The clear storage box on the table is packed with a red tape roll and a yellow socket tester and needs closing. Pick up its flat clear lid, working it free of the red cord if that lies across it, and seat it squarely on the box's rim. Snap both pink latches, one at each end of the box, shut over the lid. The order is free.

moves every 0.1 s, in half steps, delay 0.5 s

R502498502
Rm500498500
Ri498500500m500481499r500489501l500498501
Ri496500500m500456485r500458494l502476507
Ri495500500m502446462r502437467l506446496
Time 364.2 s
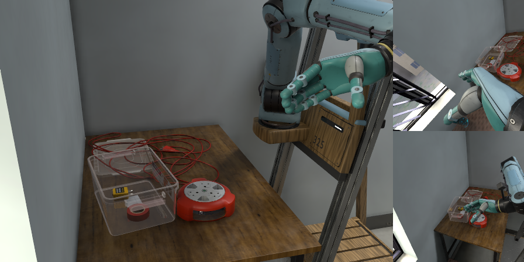C522 R553547397448543426422512562096t515488623i521606624m504606625r487607622l472604602e560520503

Rm502461457r503451448l507440468
Ri498500500m502484471r502479458l505464455
Rl501490466
Rm500499494
Ri500499500m500500495r500501495l500501495
R493502511500498504500t500503501i500496501r500501496l501501497
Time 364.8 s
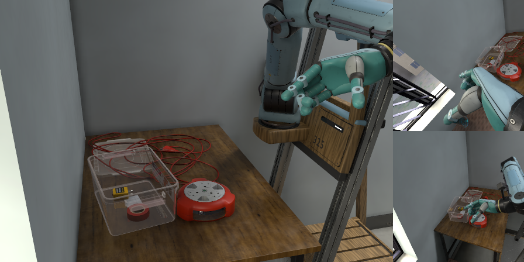C522 R554547397448543426422512562080t515488623i517606624m504560608r488560612l474575609e560521503

R480508524501494512500t500507501i500494501
R462516543502488522500t500510501i500492501
R445524561503482532500t500511500i500490500
R430532574503476538500t500509499i500490496
R419538585505474540500t500509494i500490491
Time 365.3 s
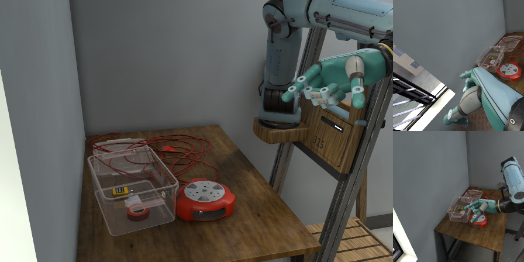C522 R554547397448543426422512562071t515488623i515605624m506544576r490539569l478538562e560521503

R412544594507474536500t500510488i500491487
R408546598507476532500t500511484i500491487
R405546603508478523500t501509488i501491492
R405546603510478517500i500496496
R405544603509482511500t500503498i500497499
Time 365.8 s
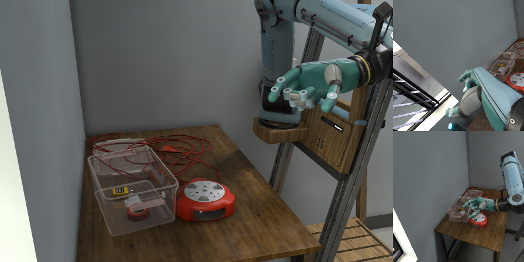C522 R543551407449533421415495552048t515503624i516588623m506544574r490540566l479539560e553510518

R407544602508484505500
R407544602510488499500t500504499i501496499m500500499r500500498l500500499
R407544604510490495500t500501500i500499500m501500500r500500499
R411542606511494491500t500502500i500498500m501500500
R411542606511496487500i500501500m500500501r500500501l500500501
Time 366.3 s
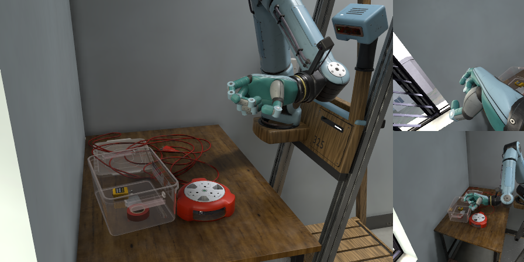C522 R526560425457528414410476537027t516517607i516575608m506544574r490540566l479539560e550502535

R417542608511500483500i500501500
R417544610508502481500
R421542611508504479500
R423544613510506477500
R428542615510508475500
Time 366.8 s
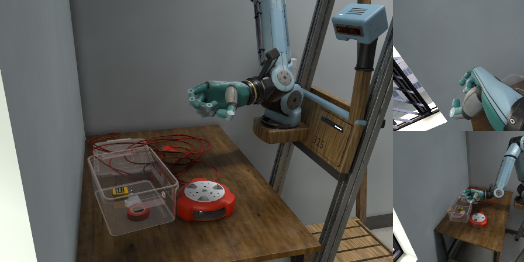C522 R506570447465533413407473527023t516520606i517573607m507544574r490540565l479539559e553496552

R430542617510510473500
R432544618508514473500
R434544620508516471500
R438544622507518469500
R440542622509518469500
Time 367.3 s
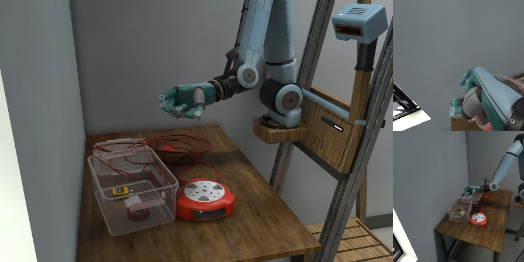C522 R487580472470544416405486527022t516521606i517573607m506544575r490540566l479539560e560492564

R442542623509520469500
R444542623509520469500
R449542625509522467500t500499500
R451542627509522467500
R453542627509524467500
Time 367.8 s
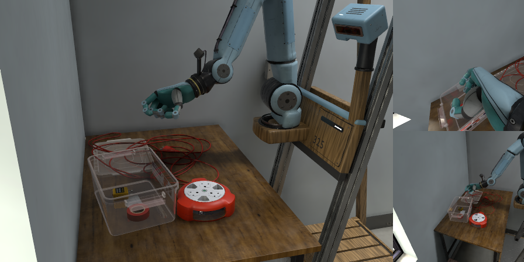C522 R473591497472555421407505536022t516521606i517573607m506544575r490540566l479539560e561492569

R455544628509524467500
R455542628511524467500
R457544630513526469500
R457544628515526469500
R459544628515526469500
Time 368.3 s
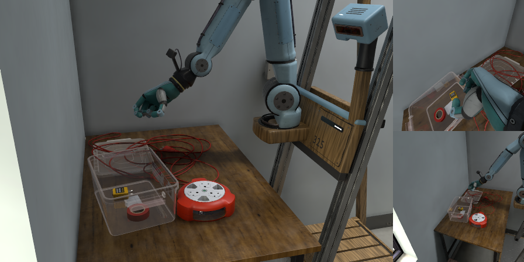C522 R462599521475565428415521549023t516521606i517573607m506544575r490540566l479539560e558492572

R459544628518524470500
R459546628521524470500
R459548624523524470500
R458552622525524470500
R458556620530524471500
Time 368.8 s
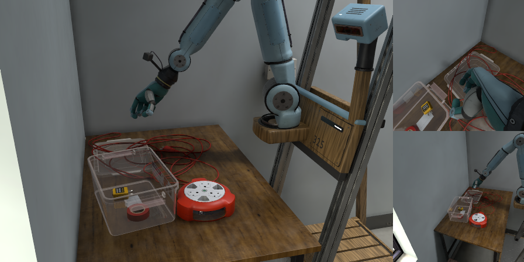C522 R451611551480577439434536566023t516520606i517573607m506544575r490540566l479539560e547495574

R458560618532522473500
R458566612534522473500
R457572608536520475500
R460584594532516479500
R465596577525512484500
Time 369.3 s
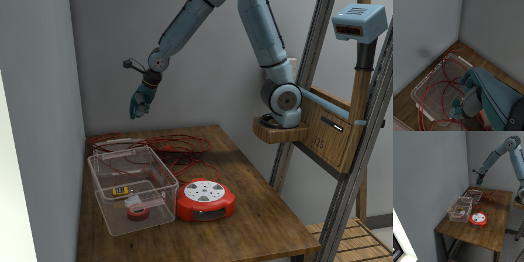C522 R444620575488587452454538580023t516520606i517573607m506544575r490540566l479539560e533499571

R473596557515508491500
R481586538
R490558521
R495530508502500500500
hold
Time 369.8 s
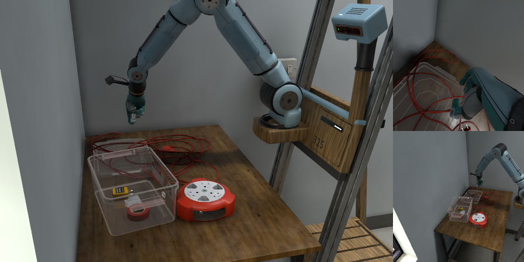C522 R434637602502597476474524594023t516520606i517573607m506544575r490540566l479539560e506518561

hold
hold
hold
hold
hold
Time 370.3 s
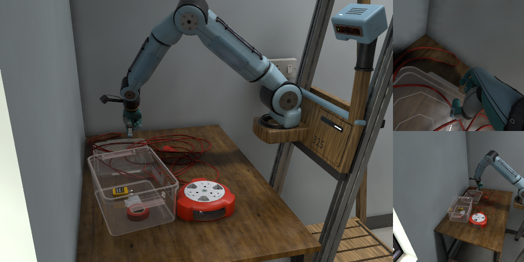C522 R431652608505598481477520595023t516520606i517573607m506544575r490540566l479539560e497527561

hold
R504496498
hold
hold
R502496500
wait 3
R500502502
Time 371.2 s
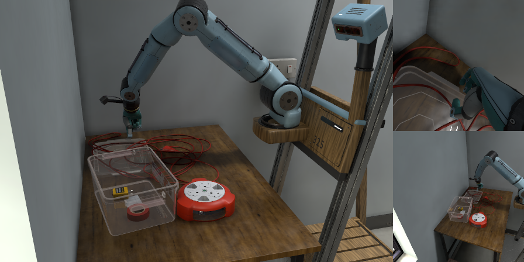C522 R431652608505598481477520595023t516520606i517573607m506544575r490540566l479539560e497527560

R500504504
R500508504
R500508504
R500508502
R502508502
R502506500
R502508500
R502508500
R502508500
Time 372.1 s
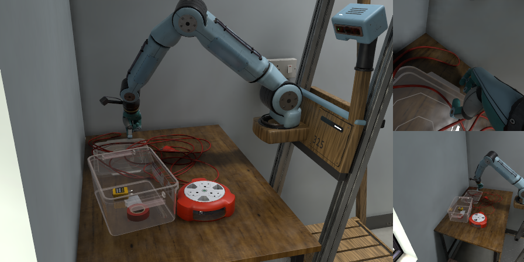C522 R431653609505598481477520595023t516520606i517573607m506544575r490540566l479539560e496528561

R502506500
R502504500
R502504500
R502504500
R502504500
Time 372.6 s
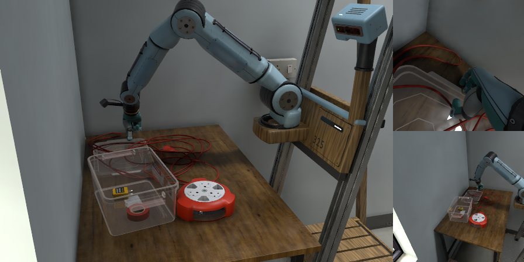C522 R431655609505598481477520595023t516520606i517573607m506544575r490540566l479539560e495530561

R502504500
R502496500
hold
Ri499501502
hold
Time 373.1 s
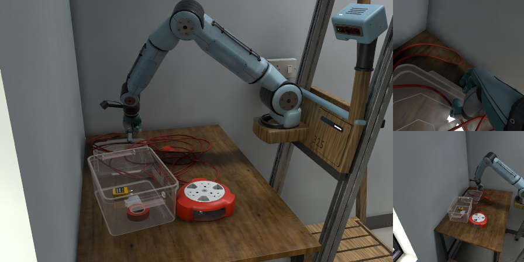C522 R431657609505598481477520595023t516520606i517573607m506544575r490540566l479539560e494531561

R502498500i500501501
hold
R500498498
R494498497
R481498494
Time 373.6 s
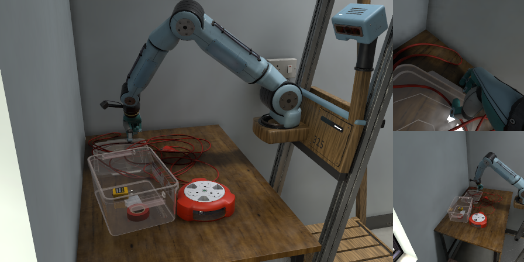C522 R431657609505598481477519595023t516520606i517573608m506544575r490540566l479539560e494530560

R469498489i499501500
R459498488
R461500487i500501500
R467502491t501503500i501497500
Rt501505500i500495500
R492500497i500495500
Ri500495500
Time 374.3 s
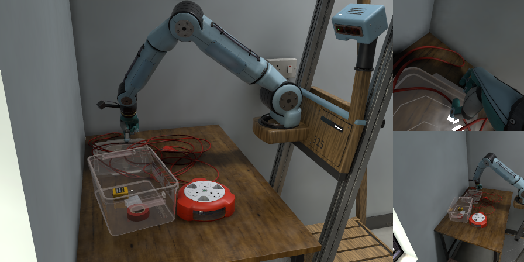C522 R426656608505598481477519595023t516520606i516574608m506544575r490540566l479539560e493532560

Ri501495500
R502500500t502503500i501495500
Rt501499500i500495500
Rt501501500i500498499
Rt502507498i501493497m500500498r500500498l500500498
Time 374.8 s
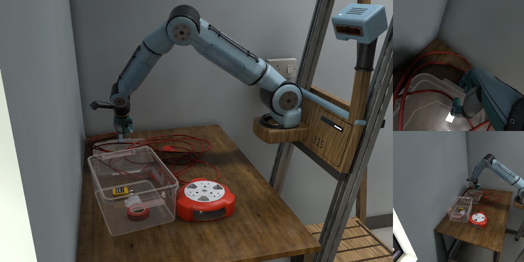C522 R422657606505598481477520595018t516523606i517569608m506544575r490540566l479539560e491534560

Rt502513496i502489494m500500497r500500497l501500497
Rt502515495i502486493m500500497r500500497
Rt502515494i503486493m500500497r500500497l501501497
Rm500500497r500500497
Rm500500497r500500497l500500498
Rm500500497r500500497l500500498
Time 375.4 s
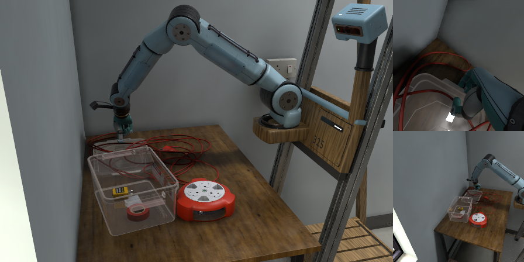C522 R422657606505598481477520595015t516524606i518564608m506544574r490540566l478539560e491534560

hold
Rt502515493i502485493m500500497r500501497l500501498
R502498500
R502490500502500502500m500500497l500501498
R502476500506500501500
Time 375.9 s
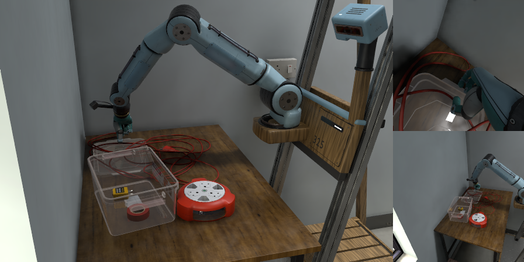C522 R422656606505598480477520595013t517526607i519564607m506544569r490540560l479540555e491534561

R502460500510500503500m500501498r500501499l500501499
R502442500514500505500
R502430498516500505500
R502418500518500504500t502516492r499502499
R502412500518500504500
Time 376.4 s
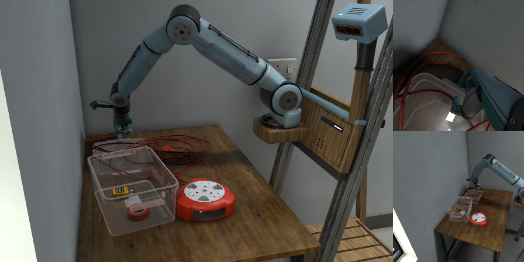C522 R422656606505598481477520595013t517526608i520564608m506544565r490541557l478541552e491534560

R504406500520500504500
R504404498523500506500
R504402498527500506500
R502402498529500508500e541484444
R502406498531500507500e539488444
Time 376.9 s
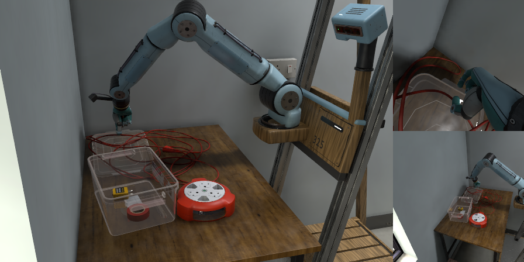C522 R422645606502599489477511597013t517526608i520563607m506545563r490542556l478542551e496530553

R502408498531500507500e537494443
R504412498535500507500e532506433
R502414498539500509500i501487494e530516425
R502420498541500510500e525528420
R502424498543500510500
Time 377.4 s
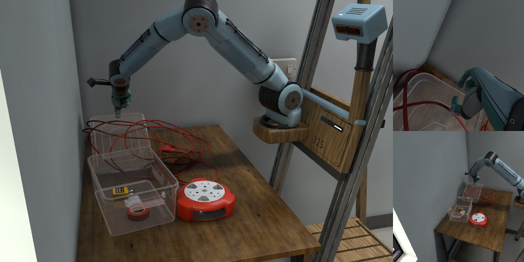C522 R422624607498600508477491597012t518526609i520562607m506545563r490543556l478542551e507524541

R504428498543500510500
R504432496545500512500
R504438498545500512500
R502442496547500512500
R502422498545500510500
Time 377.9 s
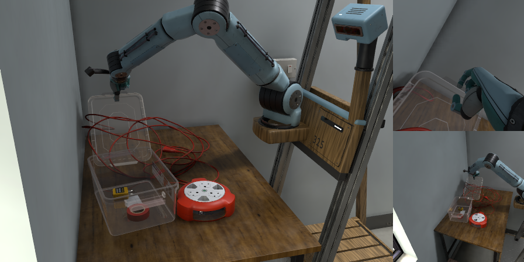C522 R421606608492594534478465591008t518530607i521561607m506545563r490543556l478542551e513527526

R502396496543500510500
R504378498535500509500t500514491e517522468
R504378498527502508500e519500484
R504386500516502505500e518476502
R502396502e519462514
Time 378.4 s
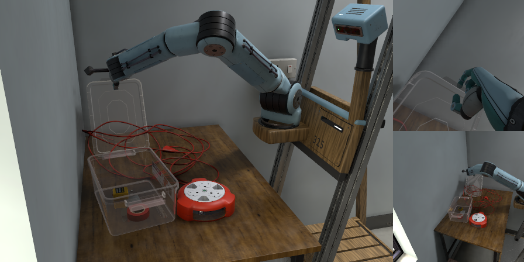C522 R421593608485580559481440578008t519530608i521561608m506545563r490543556l478542551e515537512

R502412502e518460519
R502432502e516466517
R504458500i500489495e511478511
R504478500
hold
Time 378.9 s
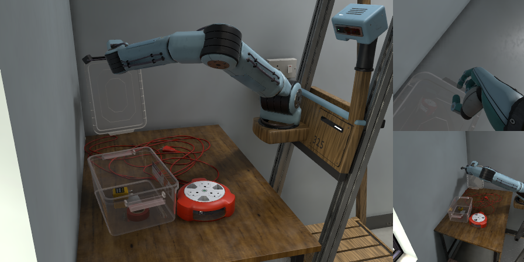C522 R421570608482563576486422561008t518529609i521560606m506545563r490543556l478542551e518542505

hold
hold
hold
R502498502
hold
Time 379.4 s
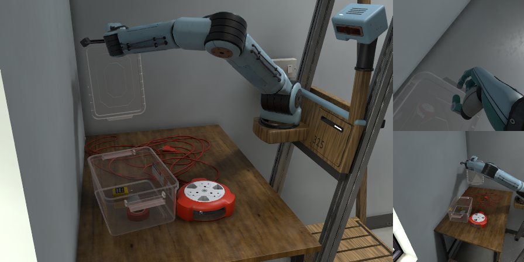C522 R421557608482562577486421560008t518529609i520560606m506545563r490543556l478542551e521536508

R502498504
Rt501515489i500489496
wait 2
R505496488494498499500
R510496471488496495500
R516492448477494492500
R518492432469492489500
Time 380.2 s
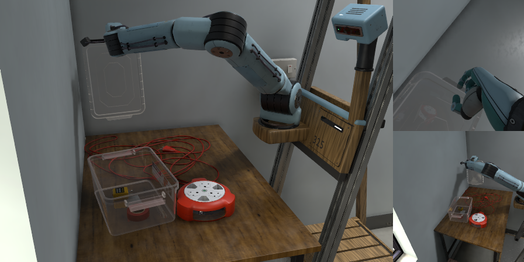C522 R421557609482561577486421560008t518529609i519560607m506545563r490543556l478542551e521536508

R521490420463492487500
R522490412459490486500
R524490406457490486500
R526492405455490486500
R524498404454490484500
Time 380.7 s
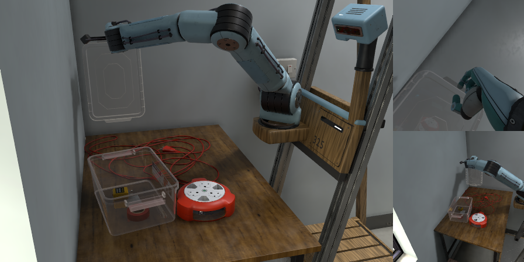C522 R423556601482570569481428567008t518529609i519560607m506545563r490543556l478542551e528528511

R524504406454492484500
R524516404456492484500
R524526404456492484500
R526540401454494484500
R524552402454494484500
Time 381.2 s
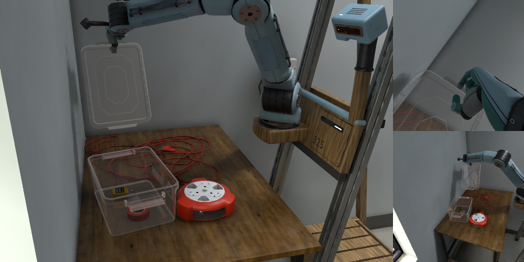C522 R428556581486589544470454584008t518529609i519560607m506545563r490543556l478542551e540512522

R524566404456496484500t500515488i501489497
R524578406458496484500
R522588412460498483500
R523594416462498483500
R519600420465500485500
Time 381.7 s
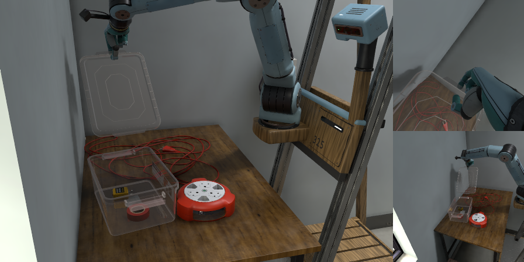C522 R432562561494599516463483591008t518529609i519560607m506545563r490543556l478542551e543507528

R519602422465500485500
R520604424467500487500
R520602426467500487500
R518594432471500488500
R515580442475500490500
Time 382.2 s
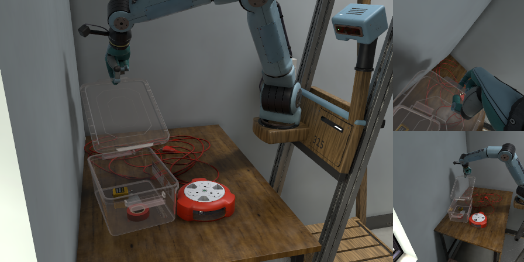C522 R437580540506599488460514591008t518529609i518560607m506545563r490543556l478542551e542507530

R512560457481500492500
R510540471486500495500
R507520485
R503508494
hold
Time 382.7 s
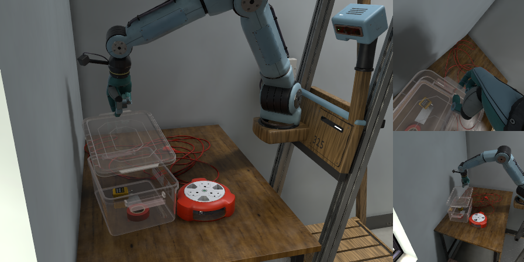C522 R441602524515593466463537585008t518529609i518560607m506545563r490543556l478542551e536510529

R502498500498500498500
hold
hold
hold
R498518504500498498500t499516487i502489497
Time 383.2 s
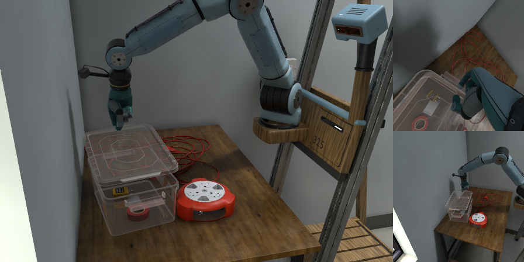C522 R442609518518589459464545582008t518529609i518560607m506545563r490543556l478542551e533512528

R495538508500496498500
R495552508502494496500
R497548508
R498536504500496498500
R498528504
R500520502
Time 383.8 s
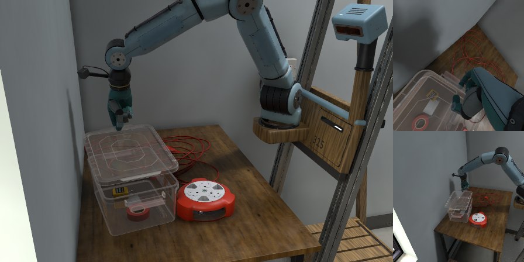C522 R442610518519589459464545582008t518529609i518561607m506545563r490543556l478542551e532512528

R502518502
R504516502
R505512506
R506510505498500502500
R506508505
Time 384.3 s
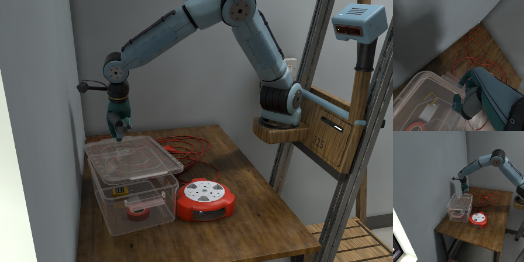C522 R441620520522589460463546581008t517531608i518562609m506545563r490543556l478542551e527516526

R505510506498500504500
R502512504498500504500
R502514504496500504500
R502516502t501514489i502487494
R502510502498500502500
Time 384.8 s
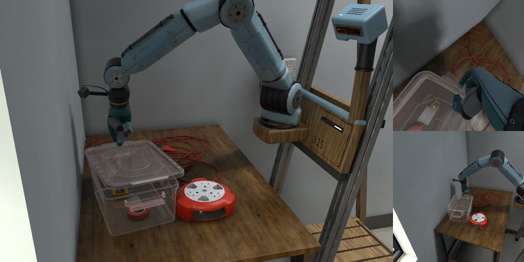C522 R441623520522589460462546581008t516531608i518562609m506545563r490543556l478542551e526517526

hold
hold
hold
R502490500
R502478500
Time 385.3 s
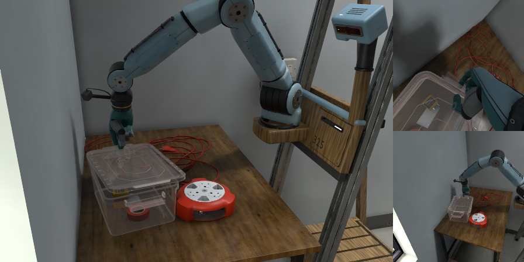C522 R441626521519589459461546580008t517531608i519562609m506545563r490543556l478542551e526517526

R500466500
R500460498500504498500
R500460498500506496500
R500464496502508496500
R500474498
hold
